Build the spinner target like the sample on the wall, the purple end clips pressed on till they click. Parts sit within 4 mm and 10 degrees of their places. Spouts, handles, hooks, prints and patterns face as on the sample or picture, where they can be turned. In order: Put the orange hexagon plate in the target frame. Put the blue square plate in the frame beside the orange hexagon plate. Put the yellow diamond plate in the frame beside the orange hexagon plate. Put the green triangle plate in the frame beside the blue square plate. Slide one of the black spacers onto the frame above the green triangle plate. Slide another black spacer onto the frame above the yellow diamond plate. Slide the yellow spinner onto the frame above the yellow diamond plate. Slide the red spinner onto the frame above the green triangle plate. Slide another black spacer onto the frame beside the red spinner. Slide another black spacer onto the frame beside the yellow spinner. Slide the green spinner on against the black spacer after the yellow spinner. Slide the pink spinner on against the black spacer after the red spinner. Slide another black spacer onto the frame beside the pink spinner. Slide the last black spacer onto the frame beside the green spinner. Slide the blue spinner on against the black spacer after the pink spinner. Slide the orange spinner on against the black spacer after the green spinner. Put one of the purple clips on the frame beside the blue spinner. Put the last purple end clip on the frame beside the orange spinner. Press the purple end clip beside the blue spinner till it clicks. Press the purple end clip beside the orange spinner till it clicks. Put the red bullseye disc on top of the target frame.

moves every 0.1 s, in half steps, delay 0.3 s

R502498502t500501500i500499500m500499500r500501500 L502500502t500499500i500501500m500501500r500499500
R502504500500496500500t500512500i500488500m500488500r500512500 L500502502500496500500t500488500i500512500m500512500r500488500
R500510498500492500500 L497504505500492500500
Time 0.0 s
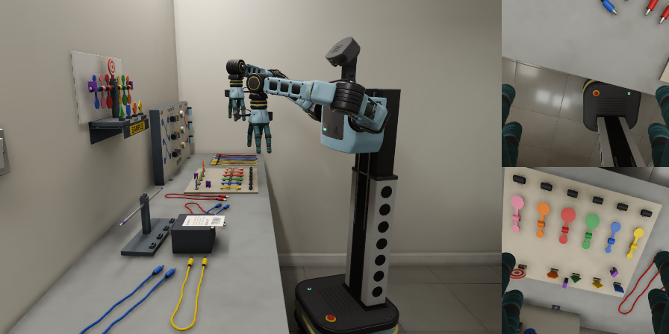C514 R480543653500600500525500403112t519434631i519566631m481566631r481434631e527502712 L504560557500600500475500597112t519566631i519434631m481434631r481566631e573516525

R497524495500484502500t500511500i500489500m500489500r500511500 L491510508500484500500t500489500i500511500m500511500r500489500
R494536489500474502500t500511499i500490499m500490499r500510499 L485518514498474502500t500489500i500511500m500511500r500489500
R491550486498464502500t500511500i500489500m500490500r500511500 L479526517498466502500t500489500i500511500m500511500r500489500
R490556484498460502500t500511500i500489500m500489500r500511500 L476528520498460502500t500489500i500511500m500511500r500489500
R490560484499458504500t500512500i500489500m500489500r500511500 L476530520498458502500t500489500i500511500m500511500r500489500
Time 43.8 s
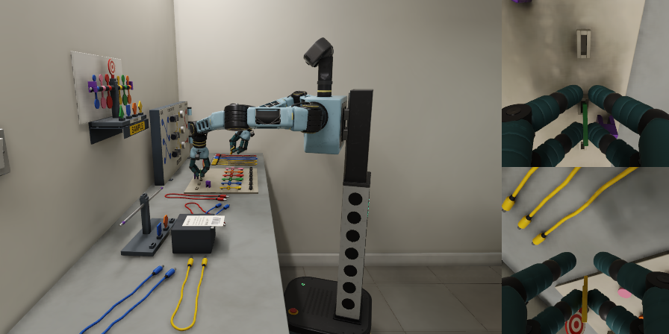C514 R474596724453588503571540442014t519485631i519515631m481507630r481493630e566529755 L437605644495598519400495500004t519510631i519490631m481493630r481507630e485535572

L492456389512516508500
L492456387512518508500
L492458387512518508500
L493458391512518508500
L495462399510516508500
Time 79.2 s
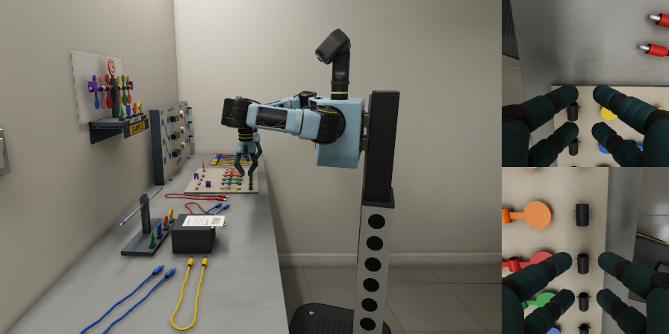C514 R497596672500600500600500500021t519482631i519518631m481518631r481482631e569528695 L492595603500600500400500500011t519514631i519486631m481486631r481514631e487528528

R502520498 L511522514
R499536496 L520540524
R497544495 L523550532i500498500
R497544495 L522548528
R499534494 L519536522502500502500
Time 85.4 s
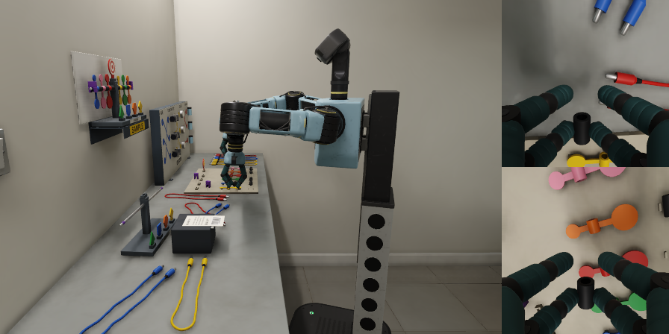C514 R465590676486599506594515468020t519483631i519518631m481514633r481487633e547527682 L477601581493600501400493503020t519518631i519482631m481483633r481510632e488529503

R488492503501504504500 L432478392500504508500
L432478392498504509500
L430478394498504509500
L430478394498502509500
L430478394500502508500
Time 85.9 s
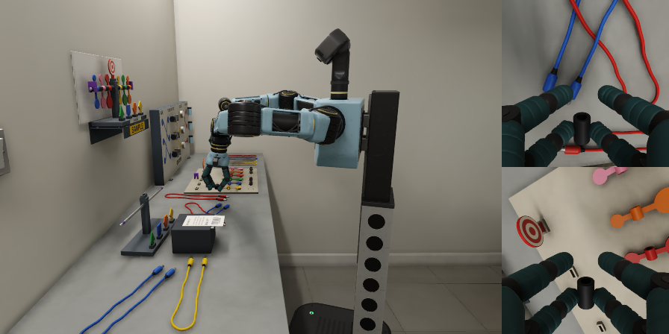C514 R455584678481598509589521459020t519483631i519518631m481514633r481487633e543527677 L461597557487599502401487505020t519518631i519482631m481483633r481510632e497529484

L435480397500502508500
L439480405499502506500
L453484426499502506500
L466488448e509496492
L484492473
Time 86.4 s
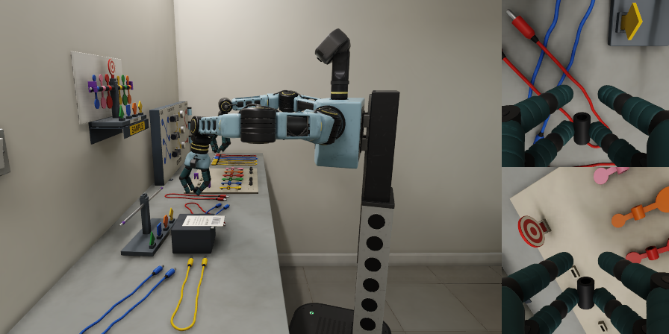C514 R455584678481598509589521459020t519483631i519518631m481514633r481487633e543527677 L445592533482598503402482507020t519518631i519482631m481483633r481510632e506531473

L494496489498500502500
hold
L502498502
hold
hold
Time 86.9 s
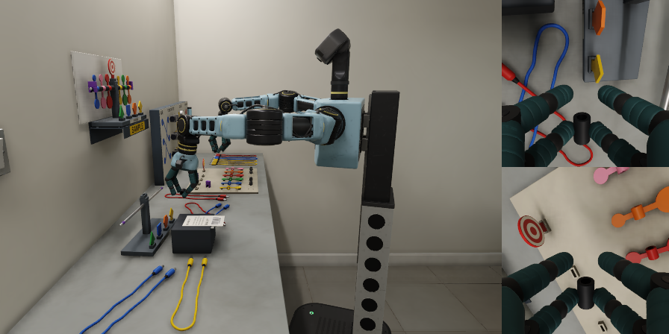C514 R455585678481598509589521459020t519483631i519518631m481514633r481487633e543527677 L439591524480598503402480508020t519518631i519482631m481483633r481510632e507531471

hold
R504500501 L505498503
R505500503 L505498505
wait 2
R504498501
hold
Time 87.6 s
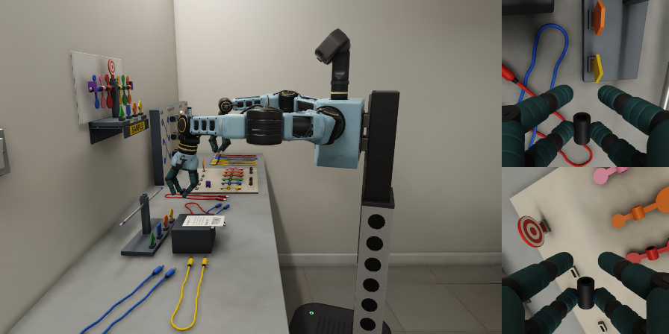C514 R455585678481598509589521459020t519483631i519518631m481514633r481487633e543527677 L439591525479598502403479508020t519518631i519482631m481483633r481510632e507531471

hold
B500502501
B499509506
B498519514
B496530522
B495540529
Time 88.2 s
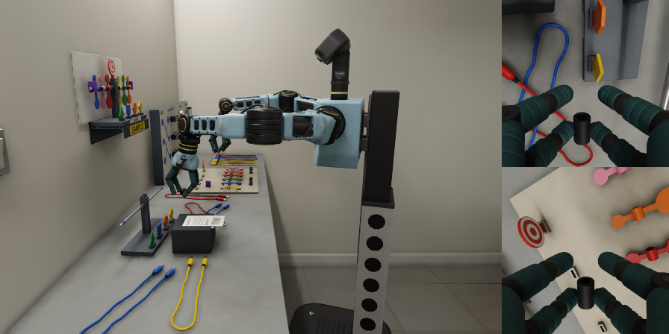C514 R455585677481598508589521460020t519483631i519518631m481514633r481487633e542527676 L440590523479598502402479507020t519518631i519482631m481483633r481510632e507531469

B494549534
B493554539
B492558542
B492560543
B492560543
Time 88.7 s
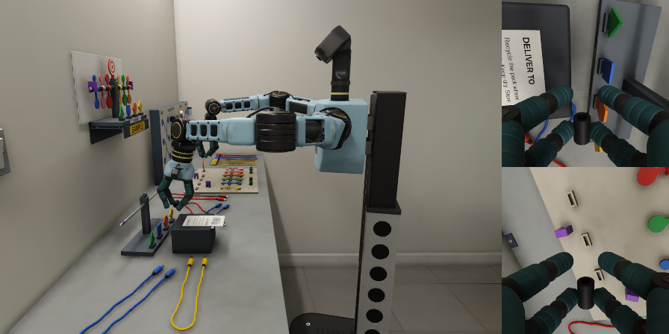C514 R439585638480598506593521470020t519483631i519518631m481514633r481487633e526527647 L442591483479598500402479496020t519518631i519482631m481483633r481510632e515531438

B492558542
B493554539
L503498503 B494548535
B495540529
B496531523
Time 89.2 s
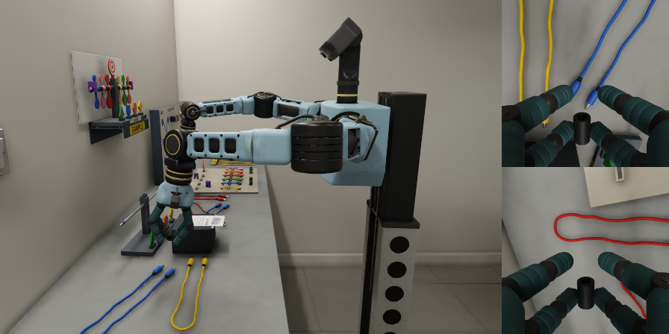C514 R425584581479598504597521485020t519483631i519518631m481514633r481487633e510527605 L452591429479598497404479481020t519518631i519482631m481483633r481510632e532531396

B497521515
B499510508
hold
hold
hold
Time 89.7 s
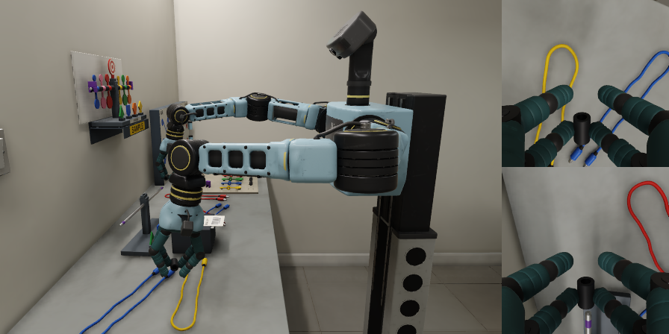C514 R422584554479598502597521493020t519483631i519518631m481514633r481487633e505527584 L460591404480598495406479474020t519518631i519482631m481483633r481510632e542531378

hold
hold
hold
hold
hold
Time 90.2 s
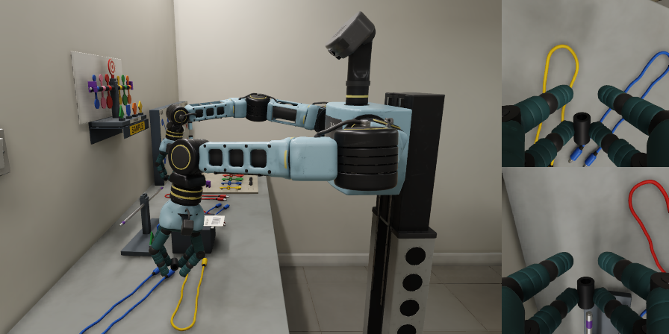C514 R422584554479598502597521493020t519483631i519518631m481514633r481487633e504527584 L460591405480598495406479474020t519518631i519482631m481483633r481510632e542531378

R502510500
R501520494498500500500
R499530484
R498532474
R498522472
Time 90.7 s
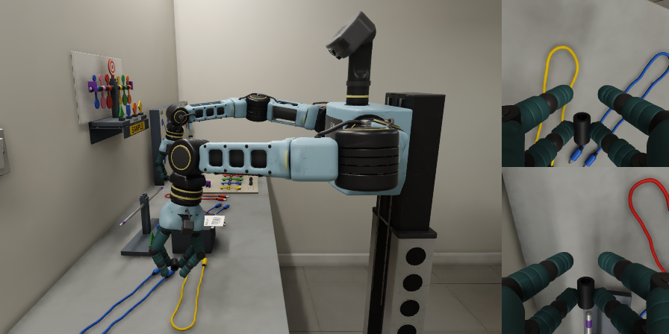C514 R422586554479598501597521493020t519483631i519518631m481514633r481487633e504527584 L460591405480598495406479474020t519518631i519482631m481483633r481510632e542531378

R500510473
R501502484
R503500493
hold
hold
